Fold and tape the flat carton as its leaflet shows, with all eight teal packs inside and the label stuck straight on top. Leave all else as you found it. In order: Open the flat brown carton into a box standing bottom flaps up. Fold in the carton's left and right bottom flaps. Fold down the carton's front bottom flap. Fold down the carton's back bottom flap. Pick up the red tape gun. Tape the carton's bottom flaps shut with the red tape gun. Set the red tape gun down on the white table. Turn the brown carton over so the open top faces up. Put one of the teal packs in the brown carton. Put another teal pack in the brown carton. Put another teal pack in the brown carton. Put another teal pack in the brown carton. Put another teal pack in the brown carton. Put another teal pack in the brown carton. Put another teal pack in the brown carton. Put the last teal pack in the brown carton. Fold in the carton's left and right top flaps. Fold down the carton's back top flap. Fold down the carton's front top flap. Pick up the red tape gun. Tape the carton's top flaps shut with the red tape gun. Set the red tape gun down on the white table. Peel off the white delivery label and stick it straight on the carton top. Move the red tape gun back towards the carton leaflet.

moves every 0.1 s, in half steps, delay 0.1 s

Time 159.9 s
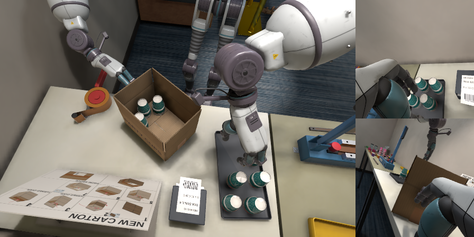C563 R455679379541589482561458433110t522493653i530623655m506624654e395576492 L552633289500600502444498583055t521480653i530405655m505404654e634540359

L558600445496504500500e515554495
L531624469e495566491
L512624485e482566491
L501582496
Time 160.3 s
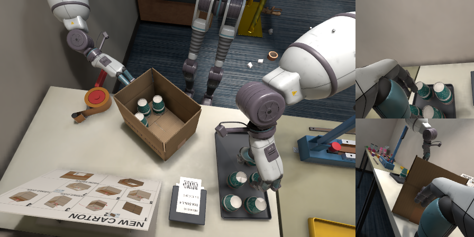C563 R456679379541589482561459432110t522493653i530623655m506624654e395577491 L564652277500600501447500585055t521480653i530405655m505404654e638550358

L499534502
hold
L499500504500500500500
L499504502
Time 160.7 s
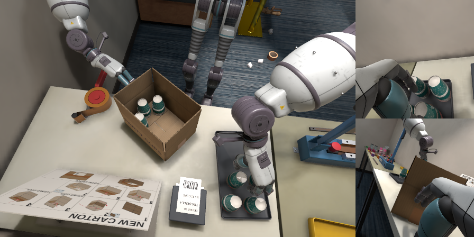C563 R455679379541589482561458433110t522493653i530623655m506624654e395576491 L565662276500600500447500585055t521480653i530405655m505404654e636556357

hold
hold
hold
hold
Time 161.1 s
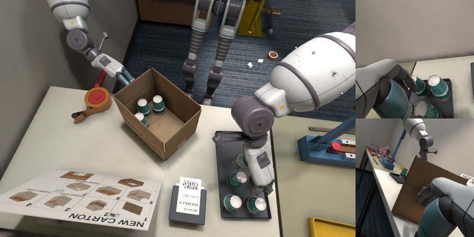C563 R455679379541589482561459432110t522493653i530623655m506624654e395576491 L565663276500600500447500585055t521480653i530405655m505404654e636556357

L500500500
hold
hold
L501502498500484500500
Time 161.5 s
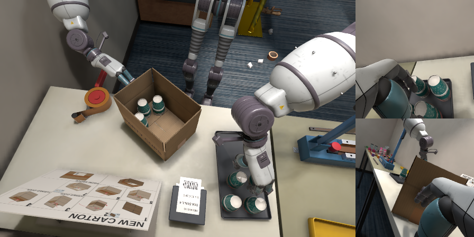C563 R455679379541589482561459432110t522493653i530623655m506624654e395576491 L565663276500600500447500585055t521480653i530405655m505404654e636556357

L503502499500466500500
L500504500500458500500
L501506498501456498500e454512493
L498506499501456498500
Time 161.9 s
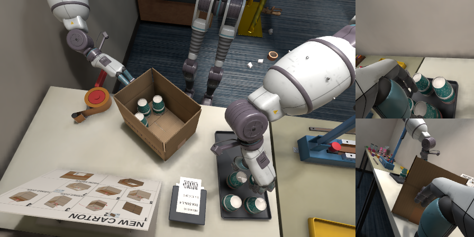C563 R455679379541589482561459432110t522493653i530623655m506624654e395576491 L565663276499600500429500571055t521480653i530405655m505404654e631558356

L499504497501458498500
L501504498501458498500
L501504498501458498500
L500508500500458500500e456520498
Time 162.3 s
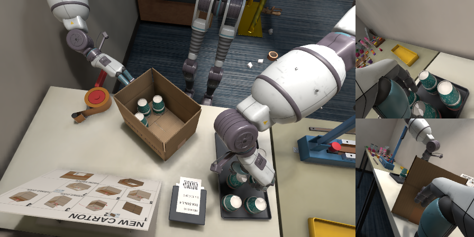C563 R455679379541589482561459432110t522493653i530623655m506624654e395576491 L565664276500600501411500545055t521480653i530405655m505404654e622562355

L500506500498458499500
L501504498499456497500
L500508500501458498500
L501518498501462498500
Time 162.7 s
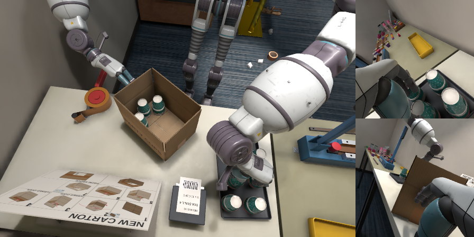C563 R455679379541589482561459432110t522493653i530623655m506624654e395576491 L565665275500600500401500516055t521480653i530405655m505404654e614567355

L503530499500470500500t500497500i500502500m501501500
L500542500500482500500t500493500i500505500m501505500
L500542500t500490500i500509500m500508500
L500532500t500490500i500510500m500510500e484516502
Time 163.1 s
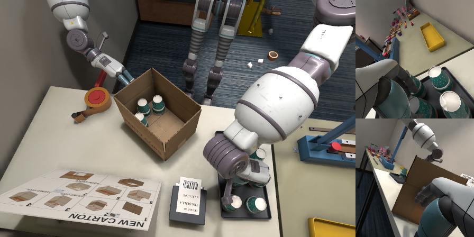C563 R455679379541589482561459432110t522493653i530623655m506624654e395576491 L565672275500600500400500497048t521476653i530408655m506407654e606574356

L500516500t500496500i500505500m500504500
L500504500t501500500i499500500m500499500
L502508501t501495499i499501499m500500499
L501502498t501492498i500504499m500501500
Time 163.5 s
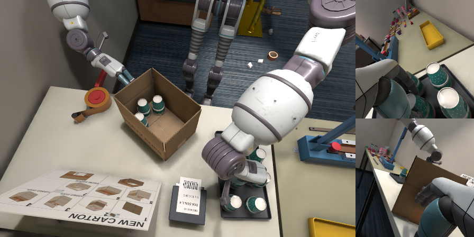C563 R455679379541589482561459432110t522493653i530623655m506624654e395576491 L565675275500600500400500497041t521473654i530413655m506410654e604576356

L501488498t500491498i500506499m500503500
L501440498t500491498m500504499
L501390498i500507499e531430493
L500358500t500493499i500506499m500504499e533414493
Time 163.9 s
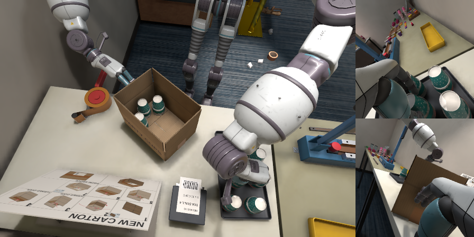C563 R455679379541589482561459432110t522493653i530623655m506624654e395577491 L565668275500600500400500498038t521471653i530414655m506410654e606574355

L499360504502504501500t500492499e529418496
L491366507503516499500e532418500
L480370514501526498500t500491499i500506499e533414504
L459380529500532500500t500491498m500504499e527418508
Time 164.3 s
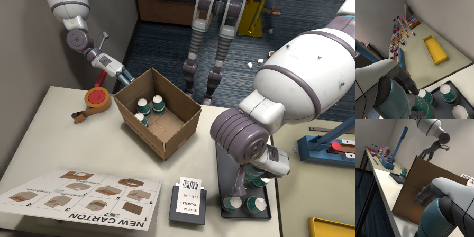C563 R455679379541589482561459432110t522493653i530623655m506624654e395577491 L564639276500600500400500505037t521471653i530415655m506411654e613556355

L437394546502534501500e513428510
L415424563502536501500e495446507
L401452573503536499500e481460505
L393474576500536500500e471474504
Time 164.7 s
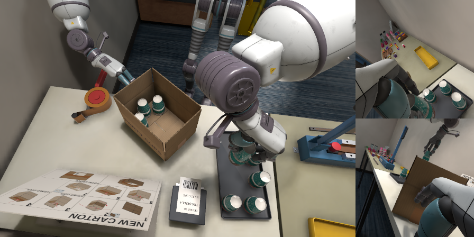C563 R456679379541589482561459432110t522493653i530623655m506624654e395577491 L550620287500600500404500530037t521470653i530415655m505411654e616541356

L390490579502536501500e462482504
L391500582502536501500e454486503
L391500582502534501500t500493499i499504499e448488506
L391504582502534501500t500494499m501503499e442492505
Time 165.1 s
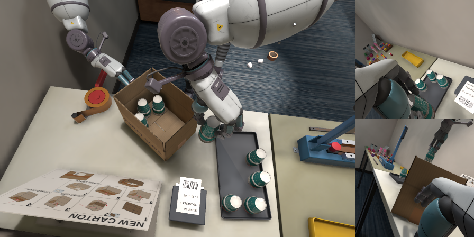C563 R455679379541589482561459432110t522493653i530623655m506624654e395576491 L527617303501600500415501553036t521470653i530415655m505411654e609536357

L389498581501536503500i500503499e441490507
L391504582502536501500t500494499m500502500e439496508
L393502582500534500500e434496511
L391500580499528502500e426496514
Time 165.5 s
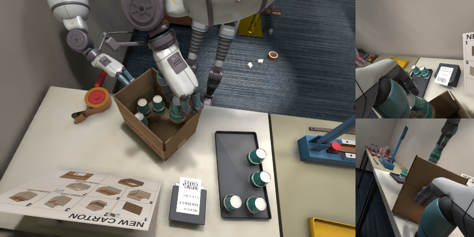C563 R455679379541589482561459432110t522493653i530623655m506624654e395577491 L504618320501600500432500573037t521471653i530415654m506411654e596535359

L397502576501522503500e425502516
L434502549
hold
hold
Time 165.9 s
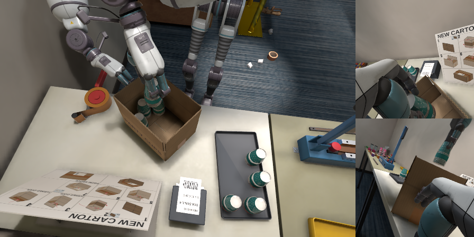C563 R455679379541589482561458433110t522493653i530623655m506624654e395576491 L487618333500600500442500581037t521471653i530415654m505411655e582534362

L506500496500500500500
hold
L500508500
L498556499
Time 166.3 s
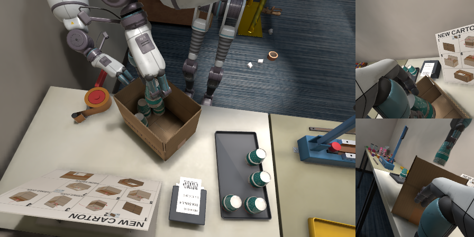C563 R456679379541589482561459432110t522493653i530623655m506624654e395576491 L488618333500600500442500581037t521471653i530415654m505411655e582535362

L498608495e486558492
L498638493e477574493
L497636492t500493499i499505499m501504499e478576496
L497634497t500492499e478580500
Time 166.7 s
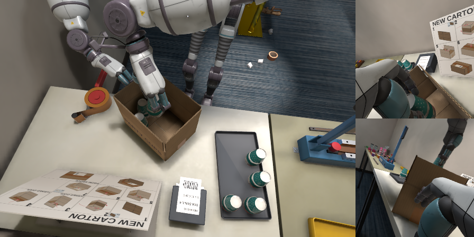C563 R455679379541589482561459432110t522493653i530623655m506624654e395577491 L487640332501600500441500581037t521471653i530415654m505411655e579545361

L499634502e478580502
L499618502t500491498i500505499e481570503
L499602502e483562504
L501574498e490546505
